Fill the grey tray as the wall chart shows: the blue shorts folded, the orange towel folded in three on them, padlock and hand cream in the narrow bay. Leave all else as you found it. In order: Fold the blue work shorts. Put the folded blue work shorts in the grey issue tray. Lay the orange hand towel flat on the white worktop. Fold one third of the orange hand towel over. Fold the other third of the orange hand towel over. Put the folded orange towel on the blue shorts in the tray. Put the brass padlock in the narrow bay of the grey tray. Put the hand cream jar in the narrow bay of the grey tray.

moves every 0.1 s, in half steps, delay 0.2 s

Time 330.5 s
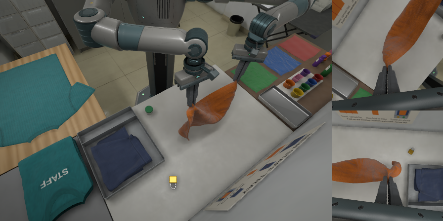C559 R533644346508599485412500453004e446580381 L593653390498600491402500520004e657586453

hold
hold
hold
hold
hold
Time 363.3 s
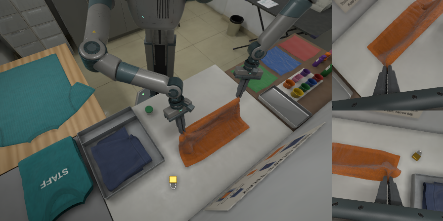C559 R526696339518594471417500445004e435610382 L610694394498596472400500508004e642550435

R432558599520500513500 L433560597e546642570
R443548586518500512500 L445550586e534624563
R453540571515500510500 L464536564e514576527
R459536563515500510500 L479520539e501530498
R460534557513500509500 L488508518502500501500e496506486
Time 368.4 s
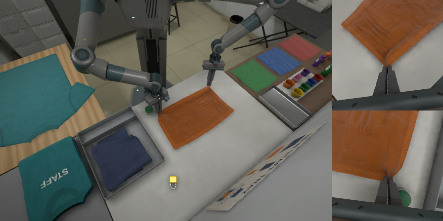C559 R496725384506600492419500442004e414631398 L582720438499596474400500504004e642596471

hold
hold
hold
hold
hold
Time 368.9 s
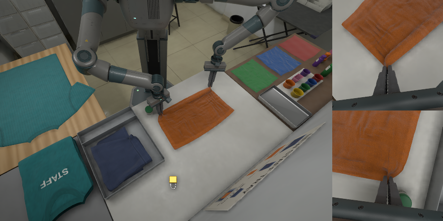C559 R498725383505600492419500442004e414631397 L583721436499597474400500504004e642596470

hold
hold
hold
hold
R494498500500500500539 L499498502500500500536
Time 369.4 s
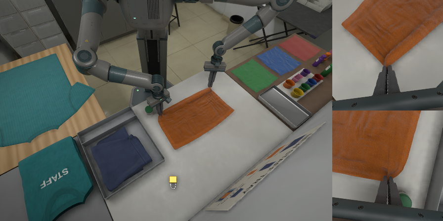C559 R498726383505600493419500442004e414631398 L584721436499597475400500504004e642596470

R491498496
R486498494
R485498492
R483496492
R486496494
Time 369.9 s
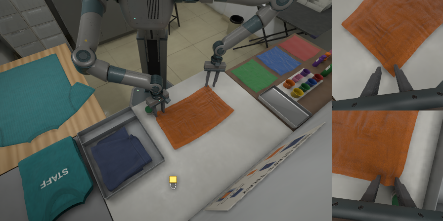C559 R497726382505600493419500442043e413631398 L584721436499597475400500504040e642596470

R488496495
hold
hold
hold
R499486502 L500484500e504498524
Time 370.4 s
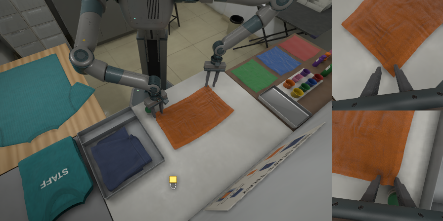C559 R494725381505600493419500442043e411630397 L583721436499597475400500504040e642596470

R499472502e501492498 L499470498e511500547
R499462502e496482495 L500458494
R499460504e494478493 L503452489
R499460502 L505450480e494444485
R499460498 L508444462e492434479
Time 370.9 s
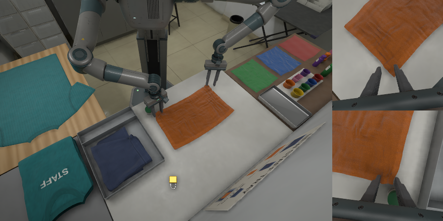C559 R494721381505600493419500442043e411629397 L584717436499597475400499504040e644596476

R499458498 L511440443e486434473
R500456500 L512436430502498499500e480422458
R501452502502500501500 L510434423502496499500e469412438
R498452501505502503500 L506434422504494499500
R496452499505504505500 L499434419506492498500
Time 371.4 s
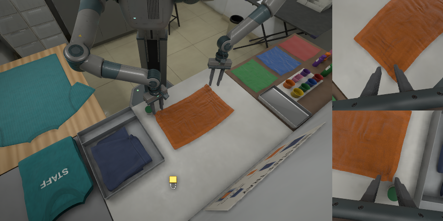C559 R495713380505600493419500442043e410624396 L586706426499597475400500503040e642583472

R495454497505504505500 L492436419508492500500
R495456497507504504500 L488440418508492500500
R495458497507502504500 L485446421506492500500
R495462497507502502500 L482452428504492501500
R494470500505502503500 L484460440504492501500
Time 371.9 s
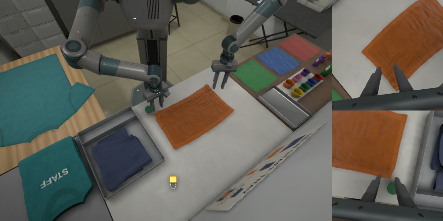C559 R494704380502600497417500444043e411618394 L586693408500598480400500498040e631563456

R494478502 L485470454
R496484499 L490480472
hold
hold
hold
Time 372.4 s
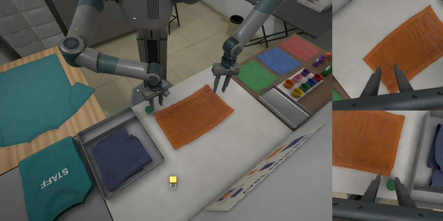C559 R493699379500600500417500444043e411614394 L583686398501598483400500494040e620552445

hold
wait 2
L499496502499498498500
L504496501
L510494499498494499500
L515490496498492501500
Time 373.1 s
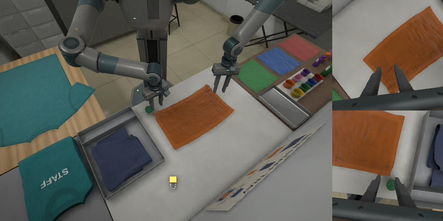C559 R494699379500600500417500444043e411614394 L583686397501598482400500494040e620552444

L521488494496490501500
L527486493496488501500
L533486493494484500500
L537482492494482500500
L543482492494480500500
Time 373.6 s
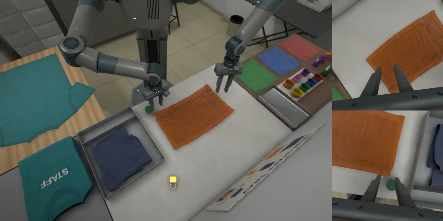C559 R494699379500600500417500444043e411614394 L587685396502598481401500488040e621551447

L547480491492478500500
L552480492492476502500e526510543
L554480493492472502500e530514548
L557480495491470505500e530518550
L559482496491470505500e531522552
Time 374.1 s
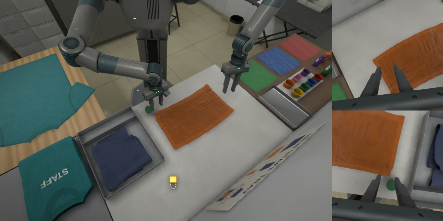C559 R494699379500600500417500444043e411614394 L596682394504597476403498474040e626552455

L559484496491468506500e534526557
L558486499491468506500e534534557
L556490499492466508500e531536554
L554494502491464511500e532544556
L550498501491464513500e532550556
